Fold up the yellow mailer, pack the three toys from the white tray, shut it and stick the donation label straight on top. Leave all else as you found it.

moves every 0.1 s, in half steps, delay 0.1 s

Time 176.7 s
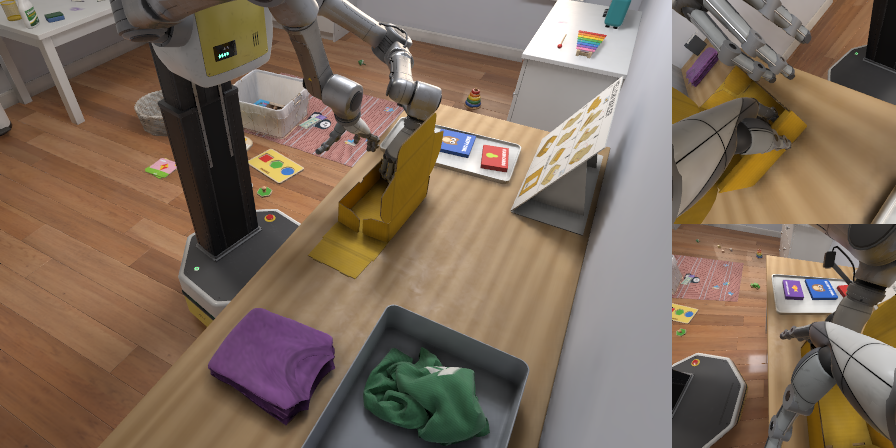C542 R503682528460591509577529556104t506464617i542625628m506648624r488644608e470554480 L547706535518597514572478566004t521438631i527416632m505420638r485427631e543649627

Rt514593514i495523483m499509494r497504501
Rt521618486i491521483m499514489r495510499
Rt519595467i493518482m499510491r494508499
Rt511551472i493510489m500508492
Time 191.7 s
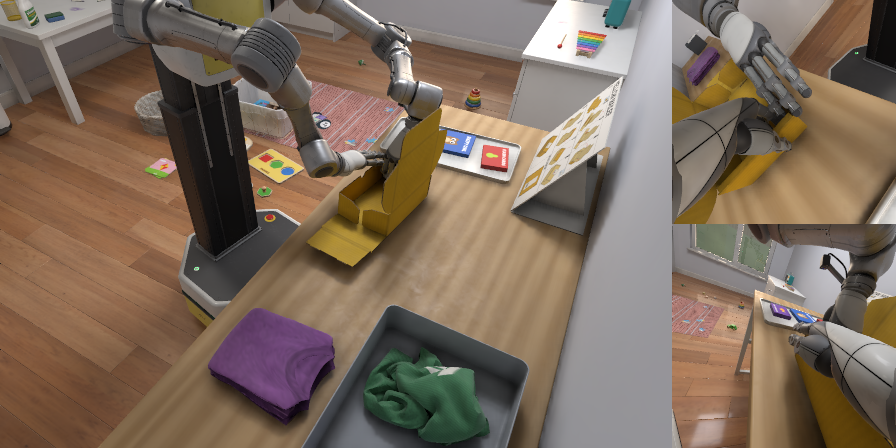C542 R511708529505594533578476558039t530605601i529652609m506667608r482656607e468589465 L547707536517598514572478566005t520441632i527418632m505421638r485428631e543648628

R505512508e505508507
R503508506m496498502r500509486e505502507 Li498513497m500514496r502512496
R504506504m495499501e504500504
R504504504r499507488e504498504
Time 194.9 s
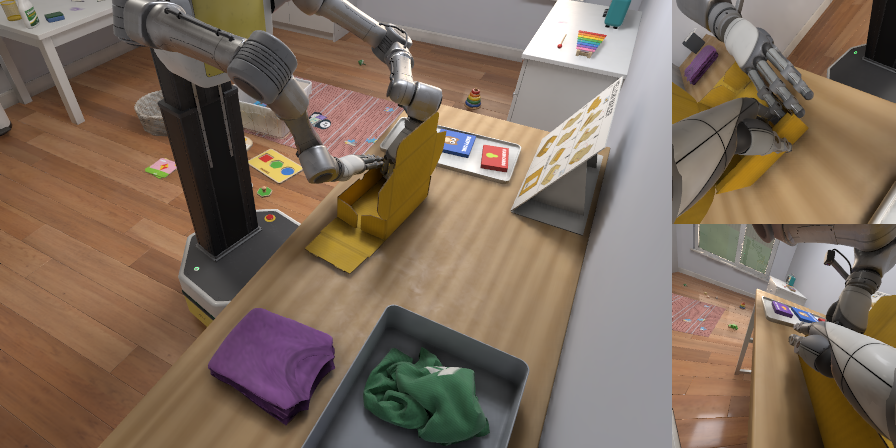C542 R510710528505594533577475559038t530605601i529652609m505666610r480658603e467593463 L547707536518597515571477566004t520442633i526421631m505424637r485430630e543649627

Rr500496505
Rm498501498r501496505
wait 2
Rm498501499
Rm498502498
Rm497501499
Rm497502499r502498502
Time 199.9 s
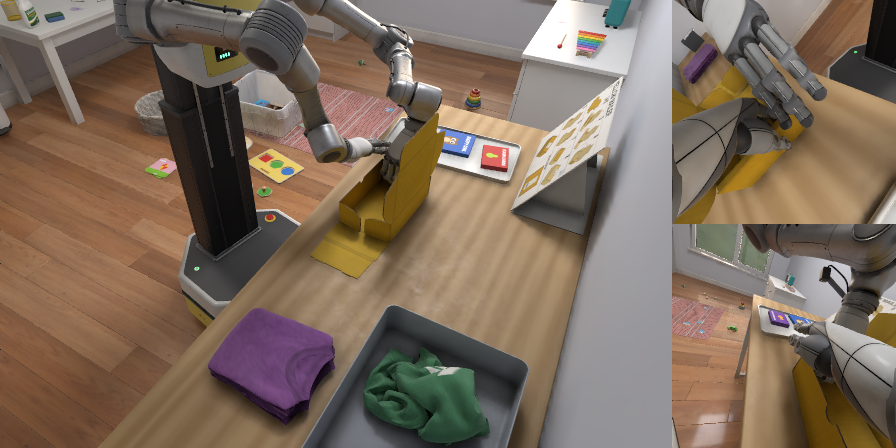C542 R515700534503595532578477558038t530605601i529652609m505666610r482654609e471581470 L547707535518597516571476566005t520439632i527416631m505420637r485427631e543649627

Lm501505500
hold
hold
hold
Lm500506499
hold
hold
hold
hold
Lr501503500
hold
hold
hold
hold
hold
hold
Lr500503500
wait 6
R496508496500496500500
R497518490500494500500
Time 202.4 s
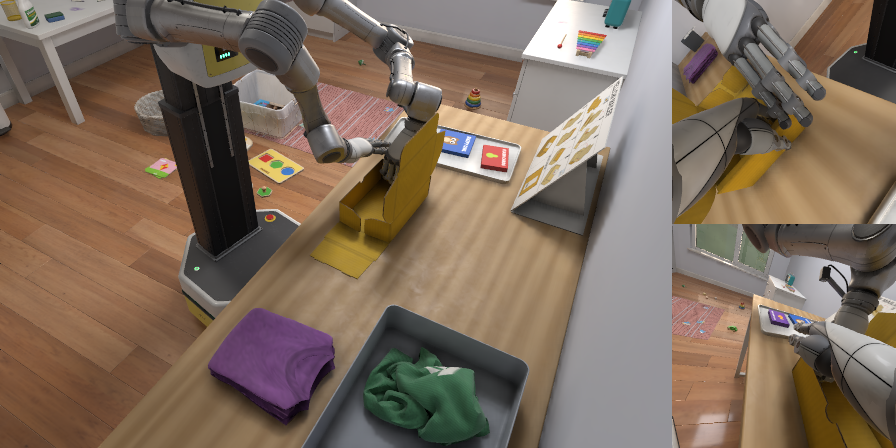C542 R515700534503595532578477558038t530605601i529652609m505666610r482654609e471581470 L547707535518597516571476566005t521439631i527416631m506420638r485427631e543649627

R495522490500494500500
R495522493500496500500
R496520496
R498518498r499502497
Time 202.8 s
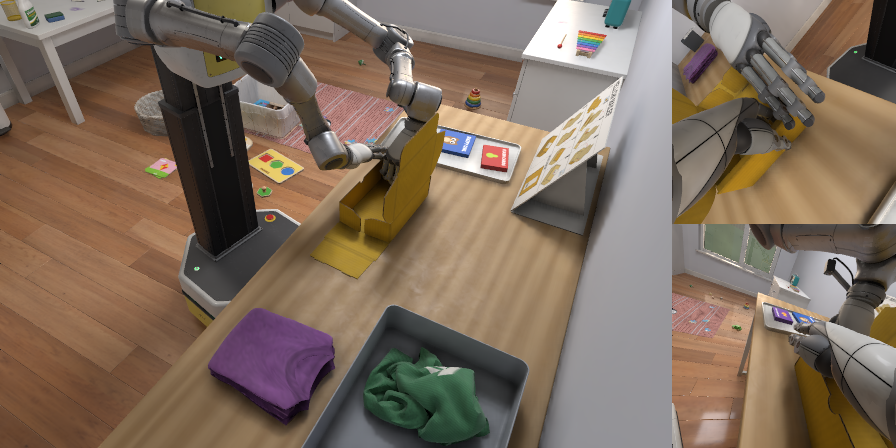C542 R514704532502595532575478562038t530605601i529652609m505666610r482654609e469587466 L547707535518597516571476566005t521439631i527416631m506420638r485427631e543649627

R496520500r498502498
R496524500r497501498
R496526500r496500500
R496526500r495498501
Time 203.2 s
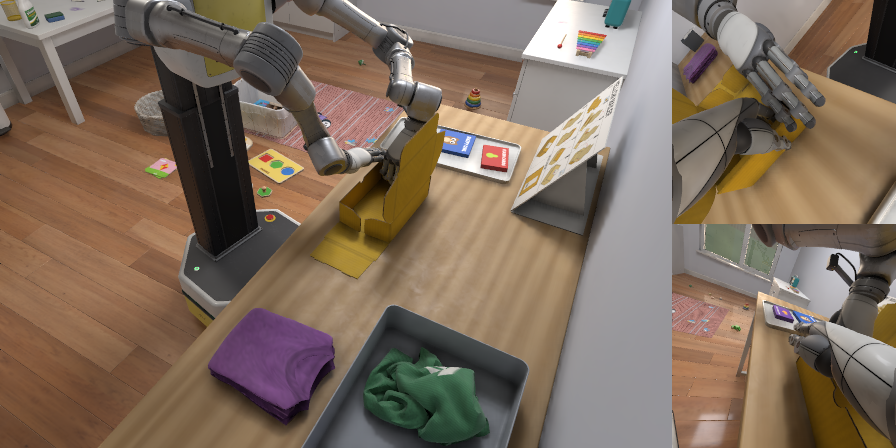C542 R514708532504594533575476562038t530605601i529652609m505666610r484660601e469591466 L547707535519597516571475566005t521439631i527416631m506420638r485427631e543649627

R494522497r494497502
R492516495499500508500r494495505 Lm500507499
R493514493r493493508
R491514493r493492509
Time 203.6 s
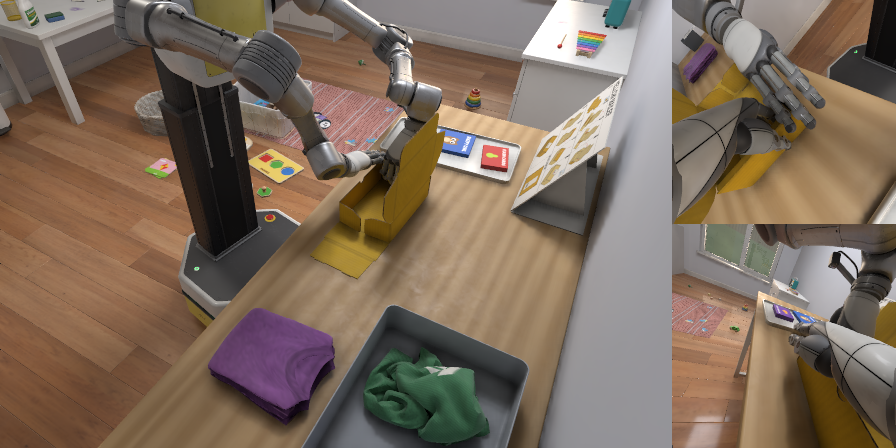C542 R514710532506594533574473562038t530605601i529652609m505666610r485664595e467594464 L547707536518597516571475566005t521439631i527416631m505420638r485427631e543649627

R489514493r492491510
R489516491r492491510
Rr491491510
Rr490490511
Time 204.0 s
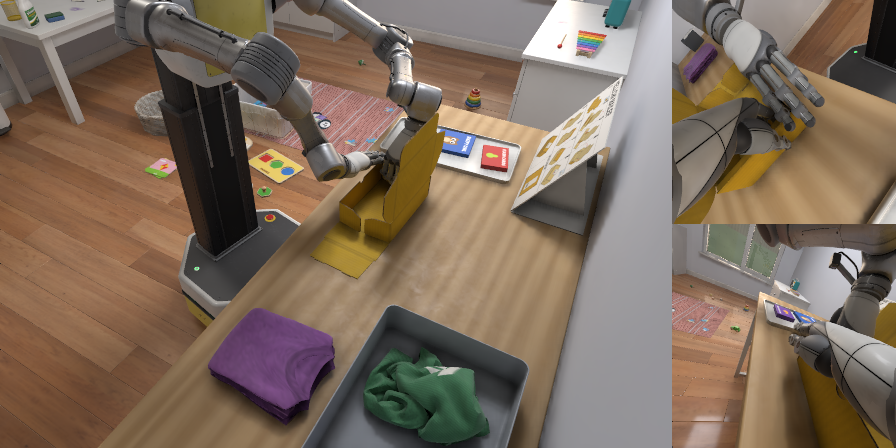C542 R514710531506594533573473563038t530605601i529652609m505666610r484664594e467594463 L547707536518597516571475566005t521438631i527415632m505419638r485426632e543649627

Rr490490511
Rr489489512
Rr489489512
Rr488489512
Rr488488513
Rr488488513
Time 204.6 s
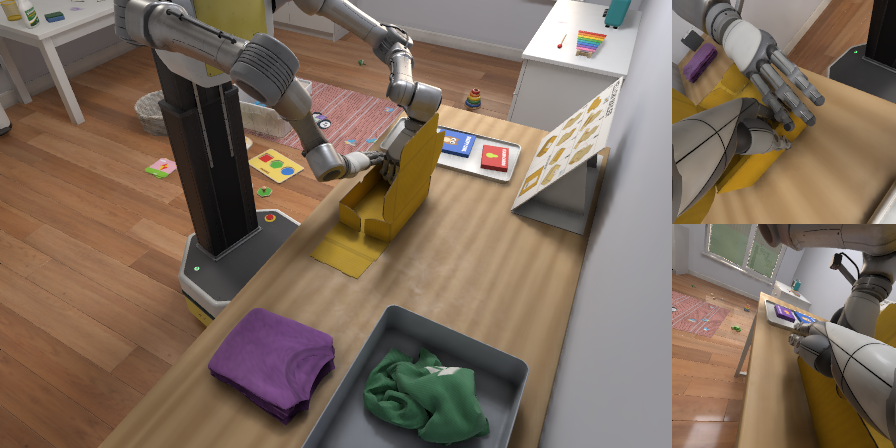C542 R514710531506594533572473564038t530605601i529652608m505666610r482664595e467594463 L547707536519597516571475566005t521438631i527415632m505419638r485426632e543649627

Rr488488513
Rr489487513
Rr489487514
Rr489487513 Li500507499
Rr490487513
Rr490486514
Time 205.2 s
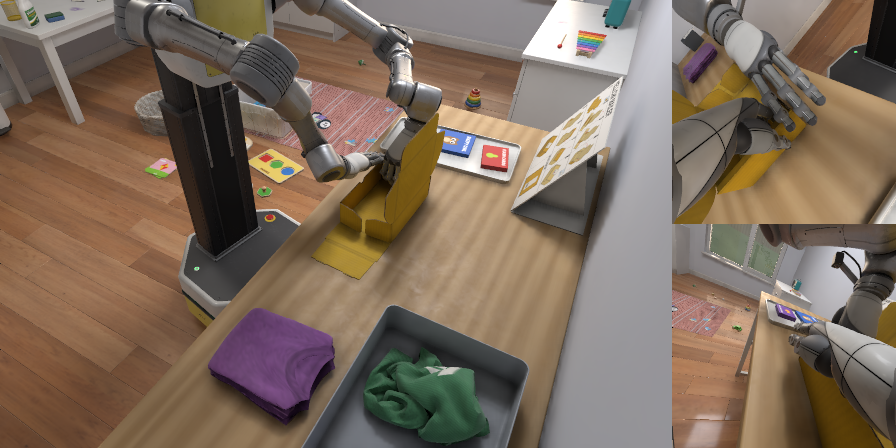C542 R513711531506594533572474564038t530605601i529652608m505666610r480663596e467594463 L547707535518597516571475566005t521438631i527415632m505419638r485426632e543649627

Rr490485515
Rr491485516
Rr491484516
Rr491484517
Rr491483518
Rr491483518
Rr491482519
Rr492482519
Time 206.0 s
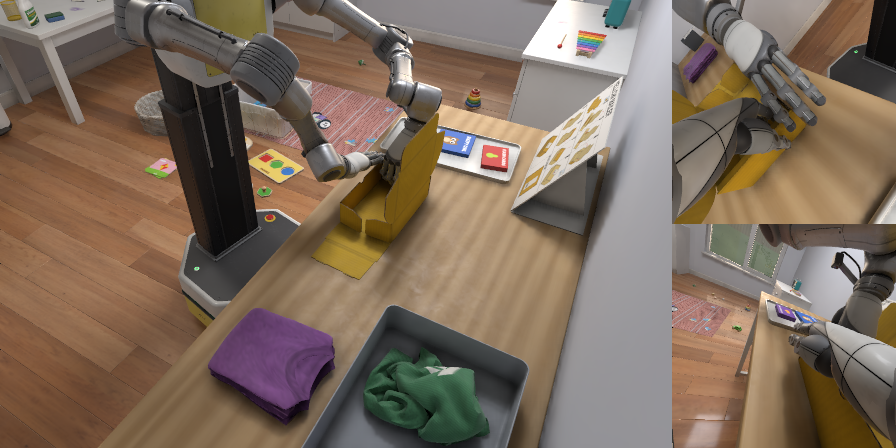C542 R514710531506594533572473564038t530605601i529652608m505666610r480661599e467594463 L547707535519597516571475566005t521438631i527415631m505419638r485426632e543649627

hold
Rr492481519
Rr492481520
Rr492480520
Rr492479521
Rr493477523
Rr493476523
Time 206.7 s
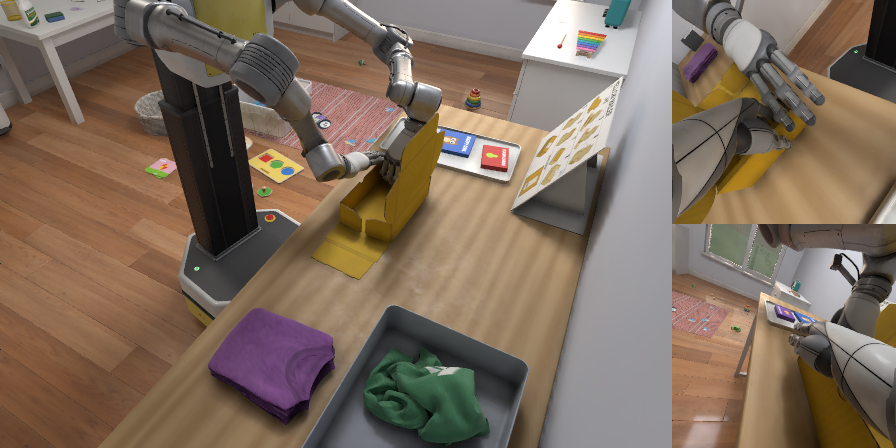C542 R514710531507594533572473564038t530605601i529652608m505666610r480661600e467594463 L547707535519597516571475566005t521438631i527415631m505419638r485426632e543649627

Rr493475523
hold
Rr493475522
Rr493474522 Li500507500
Rr493474522 Lm501508498
Rr493474522
Li500507499
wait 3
Rr494474522 Lr501504499
hold
hold
Lr500504499
hold
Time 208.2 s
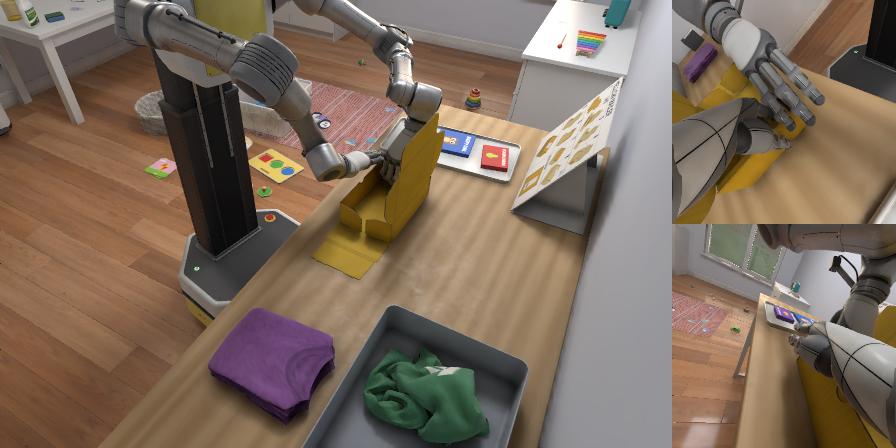C542 R514709531507594533572472564038t530605601i529652608m505666610r481657604e467594463 L547707535519597516571475566005t521437631i527414631m506418638r485426632e543649627

hold
hold
hold
hold
Rr494473522
hold
hold
hold
hold
Rr494474521
hold
hold
Rr494475521
hold
hold
Rr494475521
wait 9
Lr501503499
hold
hold
Lm500509498
hold
hold
Rr493475521
hold
hold
L496504502t505478488i501502501m500502500r500498501
L496502502t505475486i504480501m500479502r497476503
L496500502t505478488i506456493m501444494r494453498
Lt505479487i506454488m501446492r493443489
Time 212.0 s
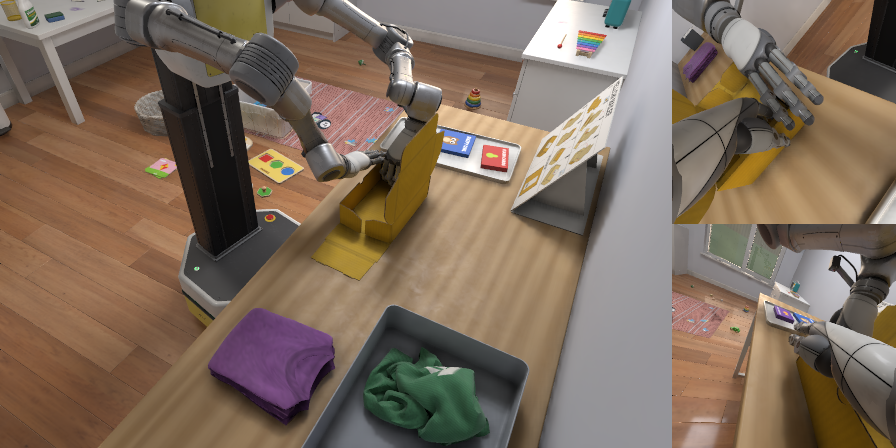C542 R514709531508594533572472563038t530605601i529652608m505666610r481657605e467594463 L548707536519597517570475566010t522431628i529403633m505408640r484412634e543649627

Rr494477520 L492500497t504483488m501449486r495460487
L492506497t503487491i502483489m500460481r498479489
Rr495479518 Lt503486489i502490492m500478485
Rr495480517 L492496497t502490492m500495497
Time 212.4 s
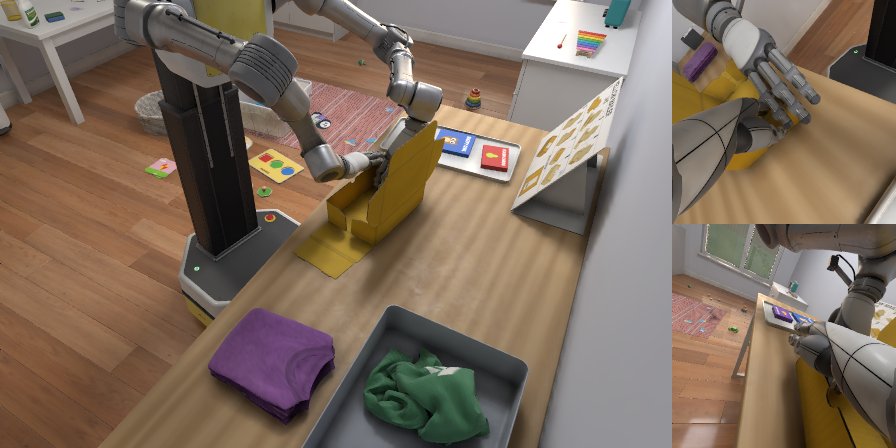C542 R514709530508594533573471562038t530605601i529652608m505666610r480654608e466594463 L548707536518597517570475566046t525417620i534361619m506349624r478362621e543648627

Rr495480516 L494494499500500500500t503489491m500505503
L498494500496498502500t502490491m500507506
Rr496481515 L506498505489492509500i501500500m500504503
Rr496483513 L513500509480486516500i501501501
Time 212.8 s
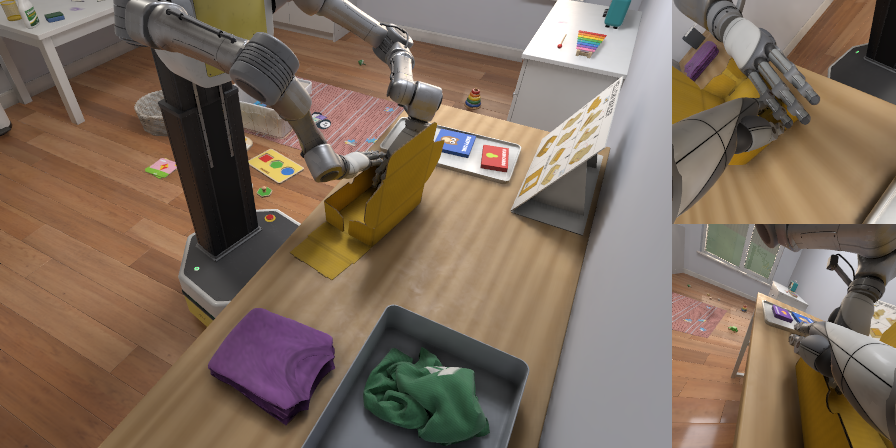C542 R514709530508594533573472562038t530605601i529652608m505666610r480651611e467593463 L548707536516598515569478569041t527410615i534356615m506350626r478360620e543649629

Rr497484513 L519500512476482520500i501502502
Rr497485512 L523504514474480522500i500503503
Rr497488511 L525506514474480522500t499504504i499504503
Rr497487511 L527510516476482520500t498506506i499505504
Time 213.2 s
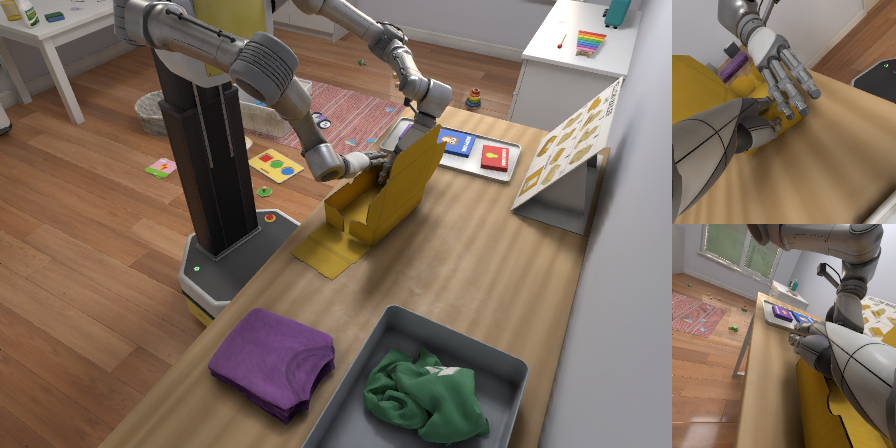C542 R514709530508594533573472562038t530605601i529652608m505666610r480651610e467593463 L551707538502600500562499579035t528405609i536357616m506351626r478359619e540650636

Rr498488511 L521514514483486515500t498506506i498506504r499501501
Rr498487512 L515516509489490509500i498507505
Rr498488512 L510518505494494503500i497508506
Rr498487512 L508522505i496509507
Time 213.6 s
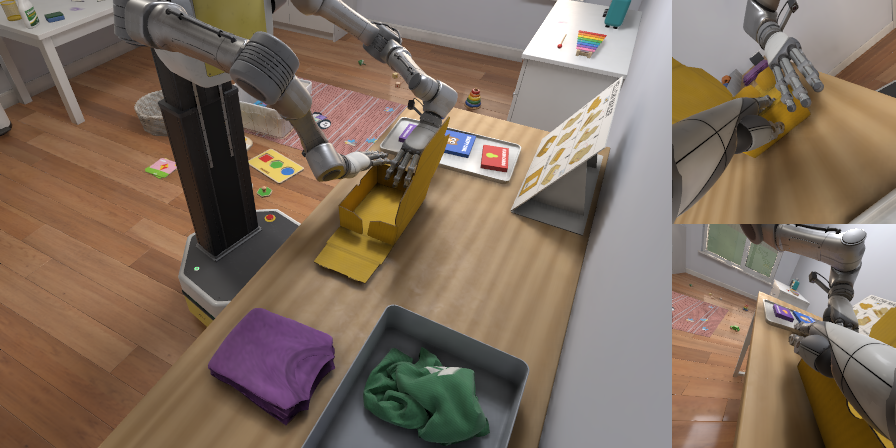C542 R514710531506594532573474563038t530605601i529652608m505666610r480657605e467594464 L553709539493599487554514583042t526411616i537357615m506351625r478359620e536653642

Rr498487513 L506528505i496510508m499501500r500501501
Rr499485514 L505532507504498500500i495511509m499502501
L505536507i495512510r500502501
L505540507i495514511r500503502
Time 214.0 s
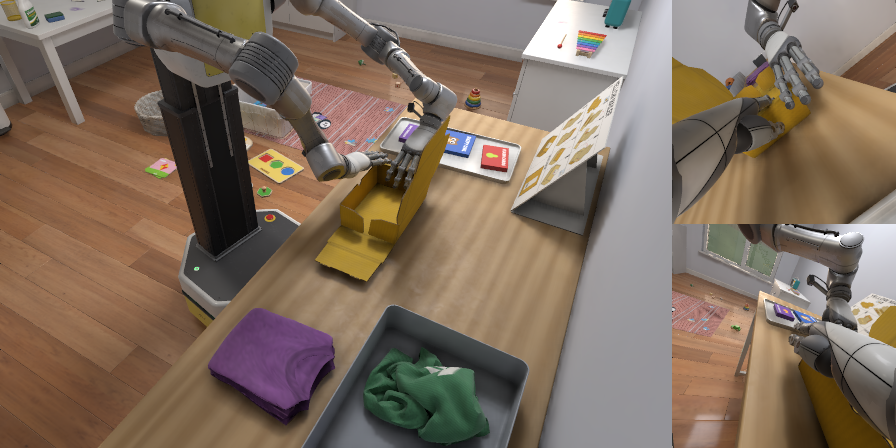C542 R514710531505594532573474563038t530605601i529652608m505666610r480657605e467594464 L553710538492598485554517582042t526411616i536355614m506351625r478358619e535654641

Rr499486514 L504538504i495516512
L502534502i496518513
Rr500486514 L500532500i496519514m500502502
Rr500485515 L498532500i496520514r500503502
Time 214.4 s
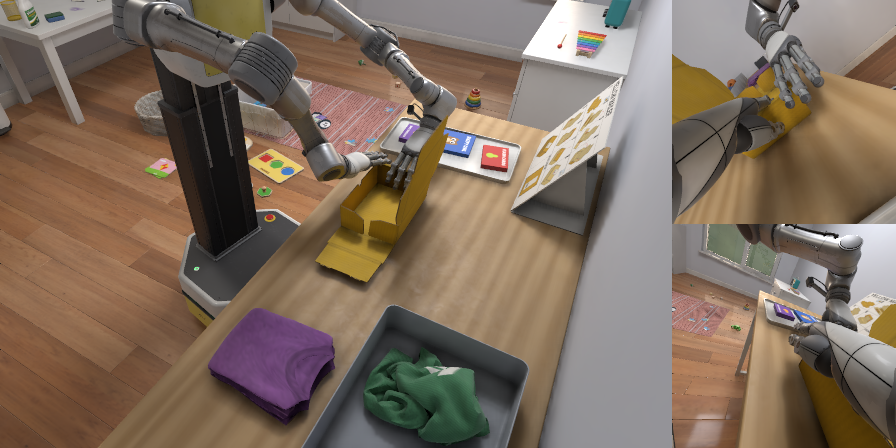C542 R514710531505594533574474563038t530605601i529653608m505666610r480657604e467594463 L553711537491598483554519582042t526411616i534357615m506351625r478359620e535655641

Ri500500499 Li496520514
Rr500485515 Li496520513r500502502
Ri500500499 Li496520513m500502501
Ri500504495 Li496520513
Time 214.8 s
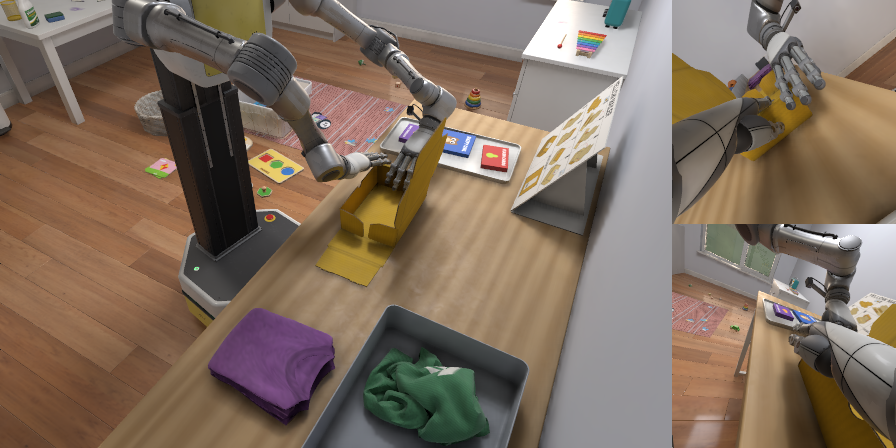C542 R514710530506594533574474562037t530605601i528650611m505666610r480657605e467594463 L552711536490598483554520582039t526411616i534360618m506352626r478361621e535655640

R492512499 Li497520512
R490498501 L503528508
R490482503i501504495r500485514 L503520508i496520512m500499500
R488470503r501487512 L503514508m500499499r499501500
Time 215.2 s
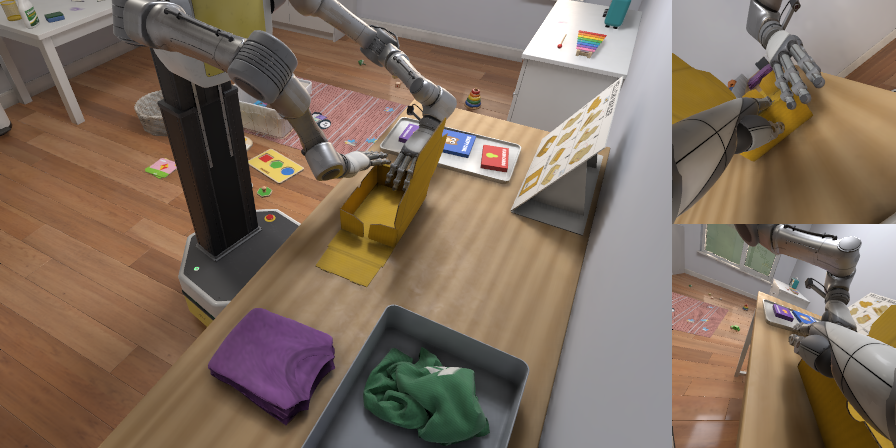C542 R513708531504594533574475562038t530605601i528651609m505666610r480651611e467591464 L552711536490598484553519582037t526411616i534363620m506353627r478361621e535655640

R488462499r502491508 L503510508m500499499
R487458485495498506500 Li497515509m500499499r500499499
R489460467494496503500r501500500 L502514504i497511507
R487464441490492503500r500502498 Li498507504
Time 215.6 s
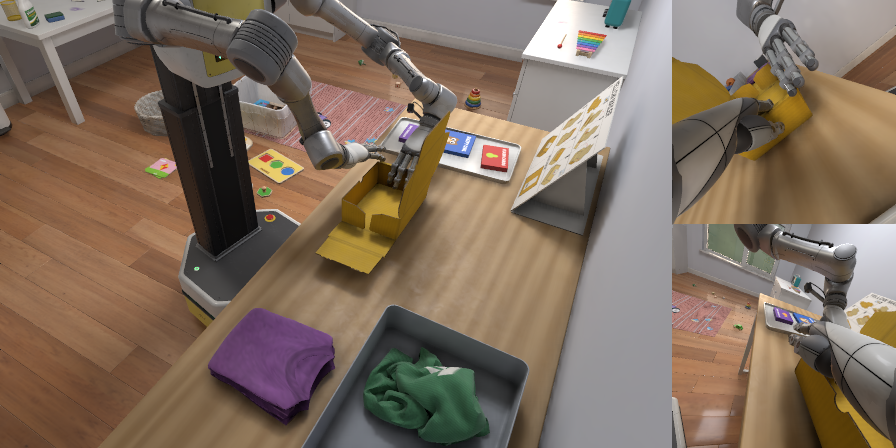C542 R511701529501595530574479564038t530605601i529652609m505666610r482644618e467584464 L553710537491599485553517583034t526412616i533372626m506352626r477361621e535654641

R485466424486490503500r499509491 Lt500501500i499500500
R481466416482488502500r499511489 Li500495498
R481466416482488504500r499510491 Lt500499499i501492496r500499500
R483468418484488505500r500505495 Li502492496
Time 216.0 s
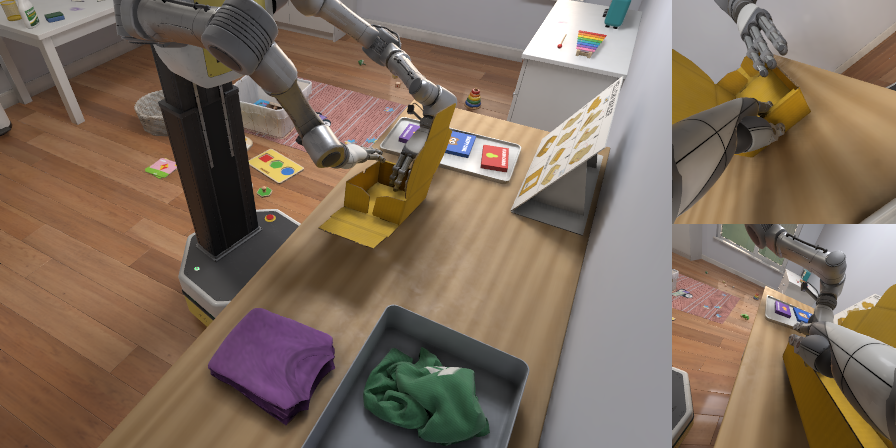C542 R509694512498598520569487571038t530605601i529652609m505666610r481653609e459575456 L553711537492599487553515583036t526413617i531372627m506351626r478361621e535654641

R483470416484488503500r500502498 Li502493495
R482470410482488502500r500502497 Li502495496
R480468412482488502500r500503496e420526451 Lt500499499i502496496
R481468418484488503500r500503496e448502473
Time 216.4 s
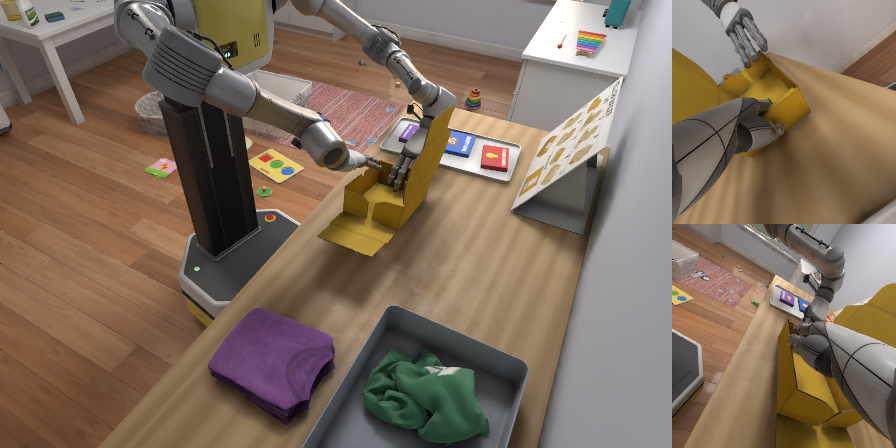C542 R505687491494600505562500578038t530605601i529652609m505666610r481655608e434581436 L553711537493599488553514583039t526412616i533362620m506351626r477360621e535654641

R483468422484488503500 Li502498499
R483470420484488505500
R483472418484490505500 Li501501500
R481480418486492505500e475490492 Li500502501
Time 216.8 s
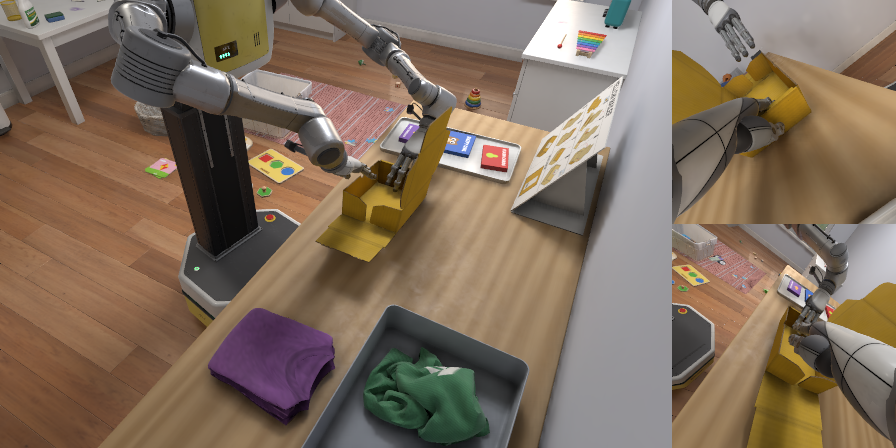C542 R502681475493600494556509582038t530605601i529652609m505666610r481654609e426579433 L553712538493599488553514583041t526412616i535359618m506351626r477360621e535654641

R481490418486492505500e482494494 Li500502501
R479500422488494505500e486502495 Li500502501
R479504422489496507500e488508495
R479506422489496507500e490512495 Li500502501
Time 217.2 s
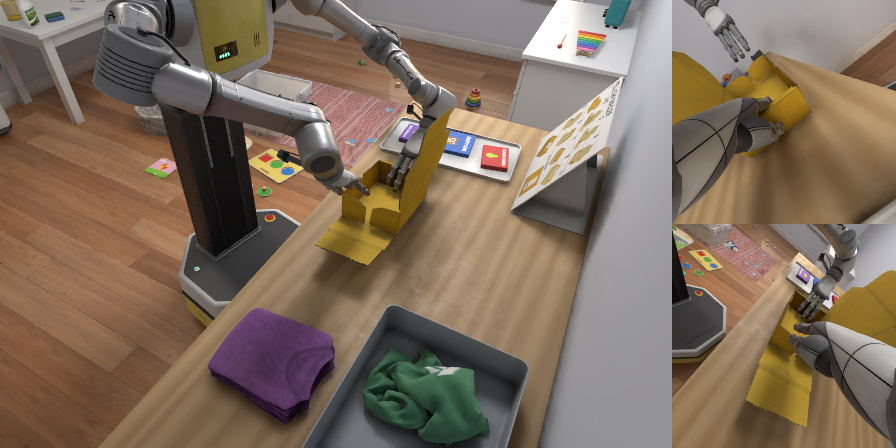C542 R498679455490598483551520584038t530605601i529652609m505666610r481654609e419578431 L553712538493599488553514583040t526412616i535361619m506351626r477360621e535654641

R479508420489496507500e492508497 Li500501501
R479508420490496505500
R479506420488496505500
R479506420487496507500
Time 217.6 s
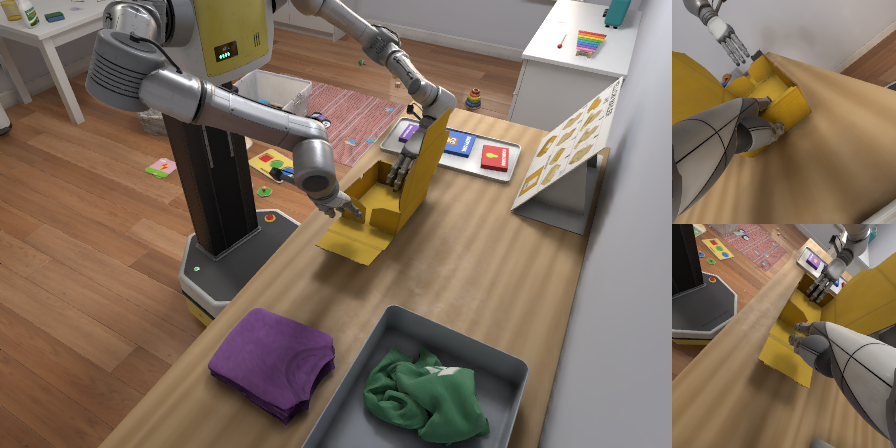C542 R493681437486596476548528583038t530605601i529652609m505666610r481654609e417579430 L553712537493599488553514583040t526412616i535361619m506351626r477360621e535654641

R479506420489496507500 Li500501501
R479506420489496507500e506514501
R480506426490496505500e512512501
R488502455492496503500
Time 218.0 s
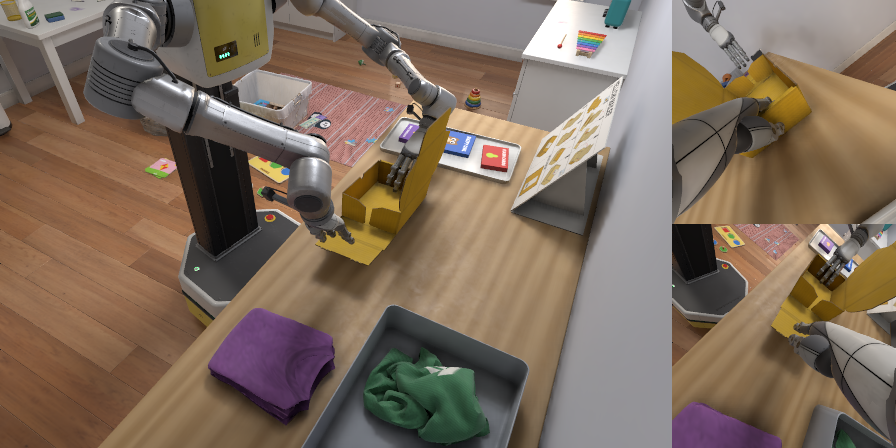C542 R489682420483593469544536583038t530605601i529652609m505666610r481654609e416582429 L553712537493599488553514583040t526412616i535361619m506351626r477360621e535654641

R493500485 Li500501502
hold
Li500502502
Lt500498499
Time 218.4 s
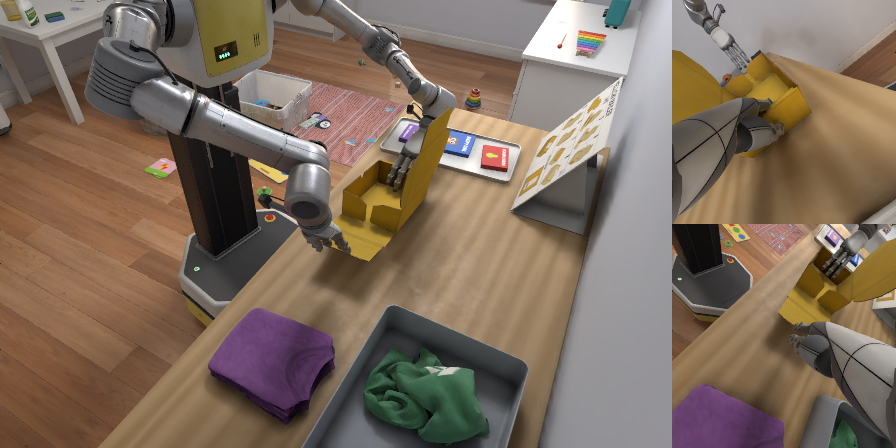C542 R489683418483593467543537582038t530605601i529652609m505666610r481654609e416582429 L553711538493599488553514583041t526413617i535360619m506351626r477360621e535654641

Li500503501
R500500502
hold
R500498502 Li500501500
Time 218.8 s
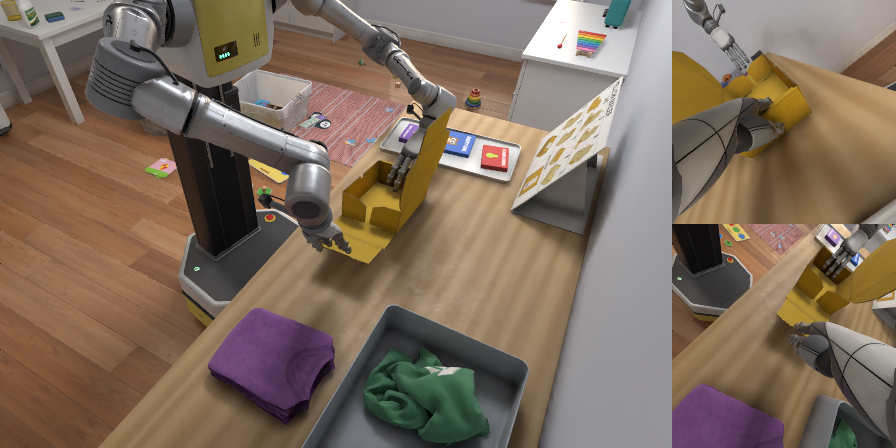C542 R489683418483593467543537582038t530605601i529652609m505666610r481654609e417582429 L553712537493599488553514583039t526412616i534362620m506351626r477360621e535654641

hold
hold
Li500500501
Lt500500499i500495497m500495497r500496496
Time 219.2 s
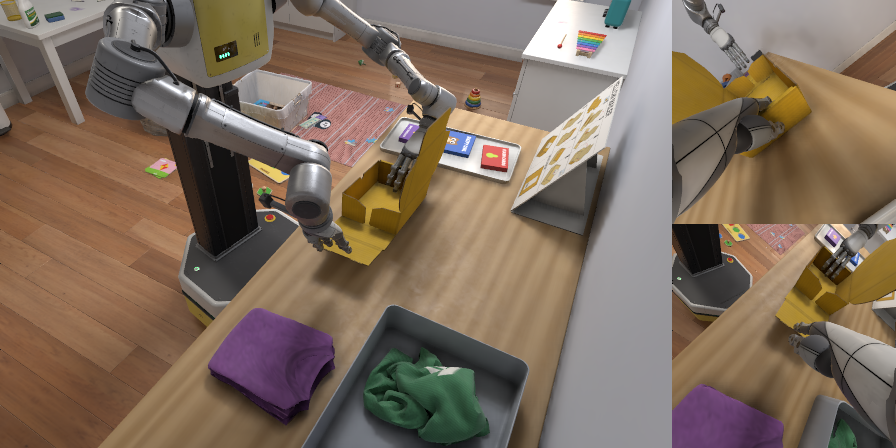C542 R489683418483593467543538582038t530605601i529652609m505666610r481654609e417582429 L553712537493599488553514583039t526411616i534362619m506351626r477360621e535654641

L498496500t500501500i501490492m500491493r499492493
L498492500t500500499i502486487m500488490r499488489
L500490500i502486486m500490490r499490491
L500490502i502491490r499494494
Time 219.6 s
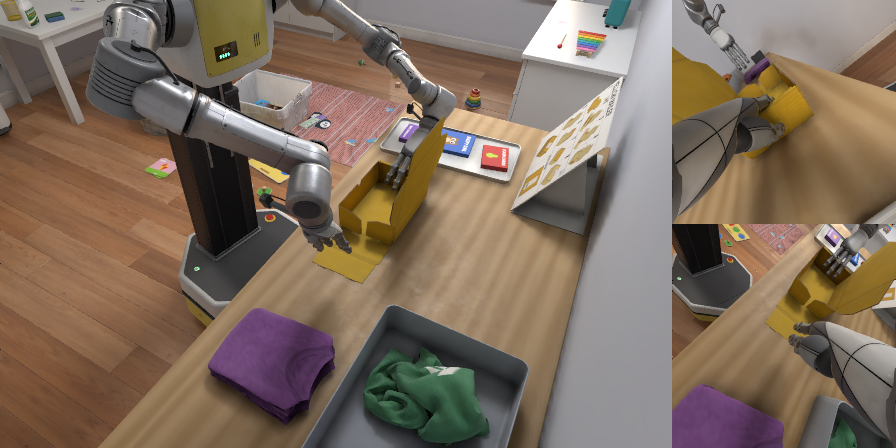C542 R489683418483593467543537582038t530605601i529652609m505666610r481654609e417582429 L553711537493599488553514583053t526412616i536347606m506339616r476348610e535654641

L498490502i500499499
L496486500t500500501i500504504
L496482498i500503503
L496480498
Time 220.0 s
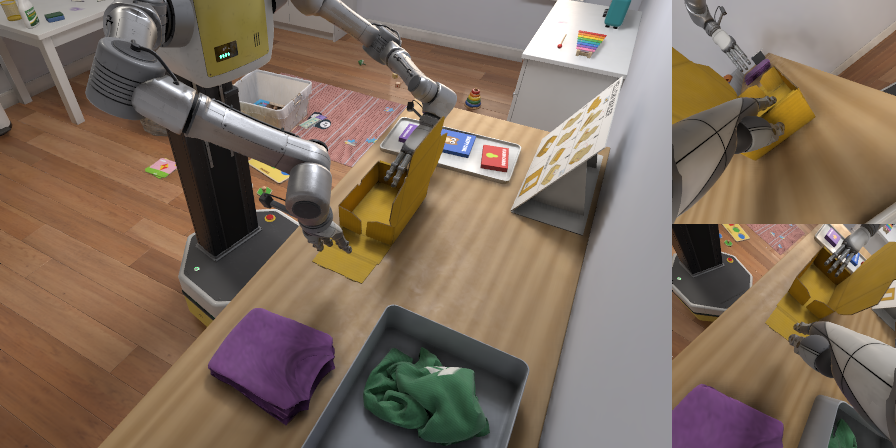C542 R489683418483593467543538582038t530605601i529652609m505666610r481654609e417582429 L553709537493599488554514583054t526412616i536349609m506337613r476346608e536653641

L496478498
L491458493506494497500
L477428484515484491500
L472422481519478492500
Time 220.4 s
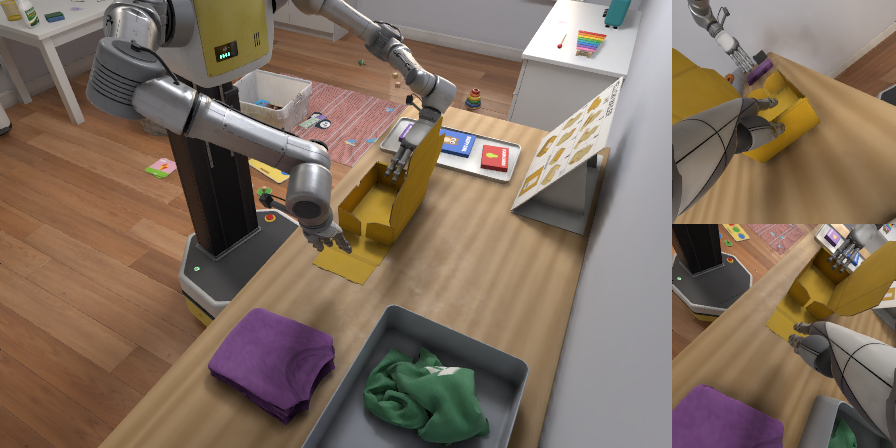C542 R489683418483593467543538582038t530605601i529652609m505666610r481654609e417582429 L551700536496600493549508587053t526412617i536351611m506337613r476346608e538650642

L474442482514478495500
L477468484510478499500
L479476482508478499500
L481478484508476499500
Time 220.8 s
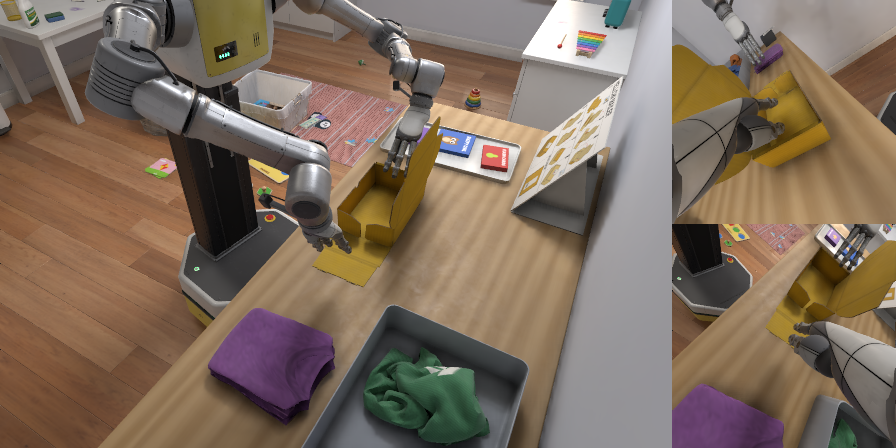C542 R489683418483593467543537582038t530605601i529652609m505666610r481654609e417582429 L547691533499600501536499593052t526412617i536351611m506337613r476346608e540648640

L479482484508476499500
L478488482506474501500
L479488482506474501500
L481488482506472501500
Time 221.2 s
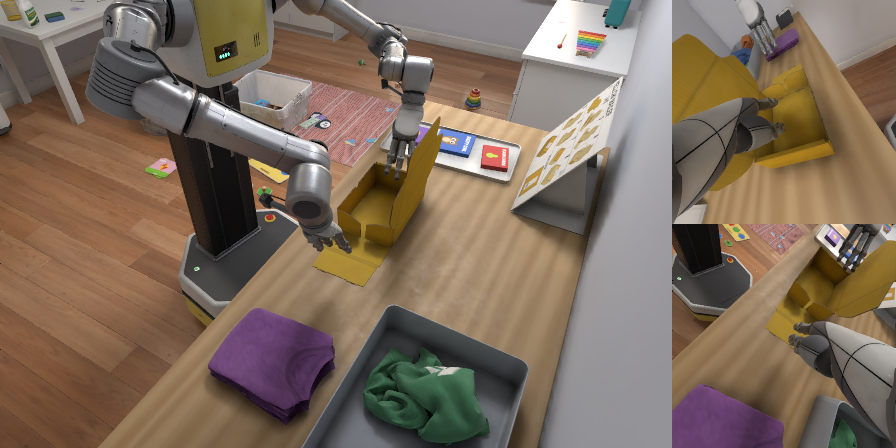C542 R489683418483593467543537582038t530605601i529652609m505666610r481654609e417582429 L543688529498600506518494598052t526412617i536351611m506337613r476346608e540650636

L479488482506474501500
L478490482508474501500
L479490482508474501500
L479488484506474501500
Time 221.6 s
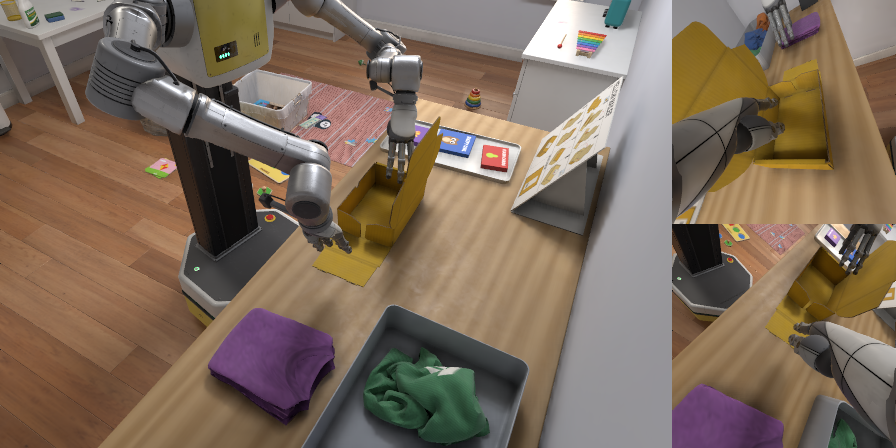C542 R489683418483593467543538582038t530605601i529652609m505666610r481654609e417582429 L539686525495599512496488599052t526412617i536351611m506337613r476346608e538655629

L479488484506474501500
L479488482508474501500
L481488482508472499500
L479490482506472499500
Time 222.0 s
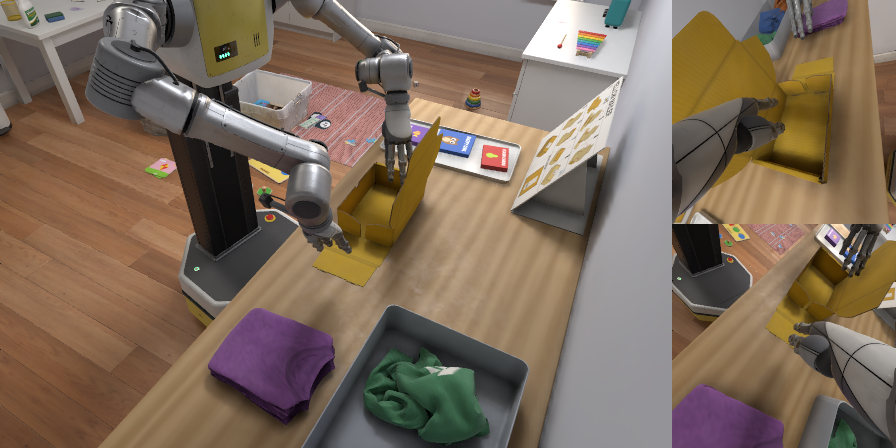C542 R489683418483593467543538582038t530605601i529652609m505666610r481654609e417582429 L535683521492598516476483596052t526412617i536351611m506337613r476346608e537658621

L479490484506474501500
L479488484508474501500
L479488484508474501500
L479488482506474501500
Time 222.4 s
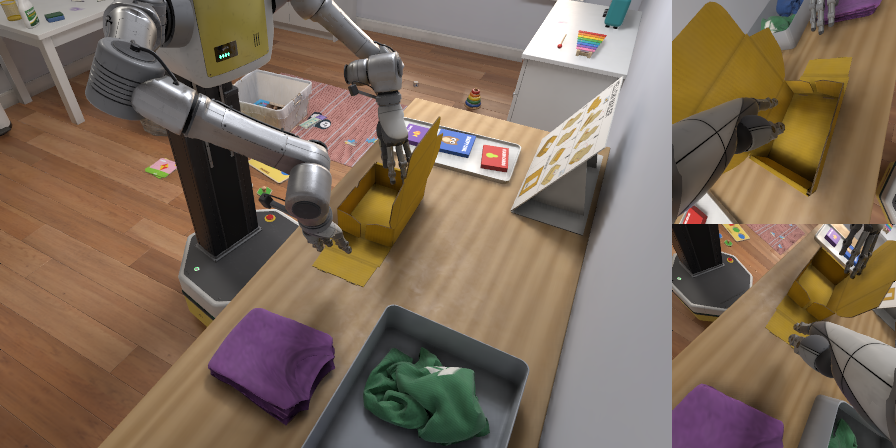C542 R489683418483593467543537582038t530605601i529652609m505666610r481654609e417582429 L531682518489598518460479589052t526412617i536351611m506337613r476346608e536660614

L481488482506474501500
L481490484508474501500
L481490484508474501500e506488454
L483490486506480501500e515480467
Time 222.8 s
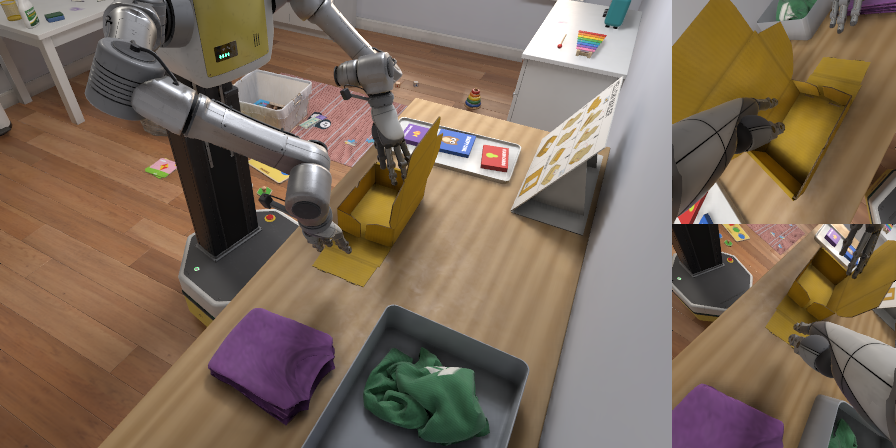C542 R489683418483593467543537582038t530605601i529652609m505666610r481654609e417582429 L527680513483596521442474577052t526412617i536351611m506337613r476346608e534661603

L492494495502490498500
hold
L500498504500500500500
hold
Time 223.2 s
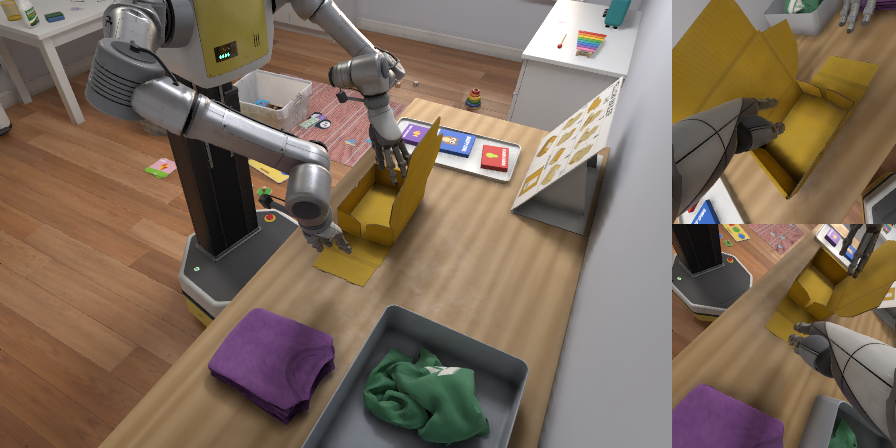C542 R489683418483593467543537582038t530605601i529652609m505666610r481654609e417582429 L526679513483596521438473574052t526412617i536351611m506337613r476346608e536659601

hold
L498498500t499503502i500497496
Lt494528516i497497496m500502502r501500500
Lt486575520i493502499m500509503r504500499
Lt482607505i491502499m500516501r509503500
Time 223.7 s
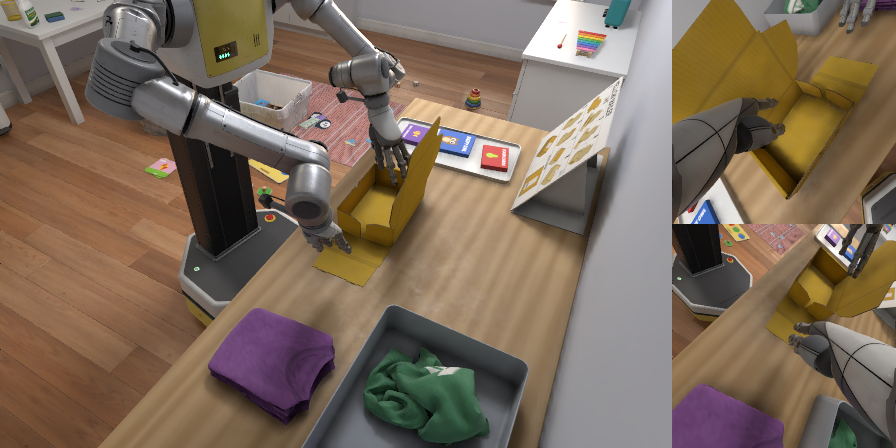C542 R489683418483593467543537582038t530605601i529652609m505666610r481654609e417582429 L526679512483596521438473574065t523426625i534351611m506338614r476346608e536659601

Lt486595488i492507501m501514498r510509501
Lt492562479m501511496r509506499
Lt497528485m500504497
Lm500503499r502503499
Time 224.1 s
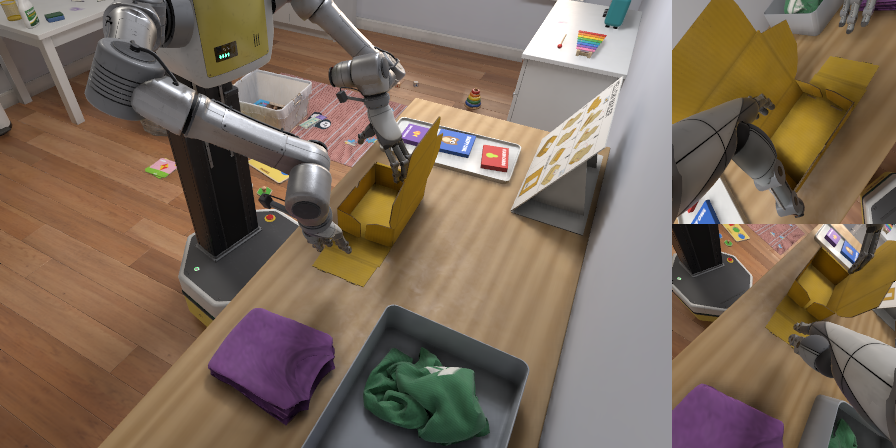C542 R489683418483593467543537582038t530605601i529652609m505666610r481654609e417582429 L526679512483596521438473574104t507523627i525357612m507355614r487354609e536659601

hold
Lt500502497
Lt500502497
hold
R498504502 L498508502i500504503m500503502r500502503
R492522497496500504500 L496534502t500496503i500507507m500506506r500506506
R487540493490500505500 L494558503500502500500t501492506i500510509m500509509r500509509
